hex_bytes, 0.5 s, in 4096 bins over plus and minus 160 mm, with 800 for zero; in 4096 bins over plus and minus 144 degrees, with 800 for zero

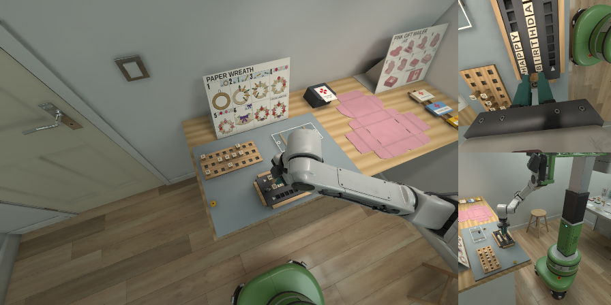R 181 542 191, 0 100 1, 34 1 -94, 17. Base. Head -20 61. Camera 669, 0 87 49, 100 0 0

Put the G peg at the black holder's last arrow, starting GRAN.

836A049FF800800800E47800800800800800
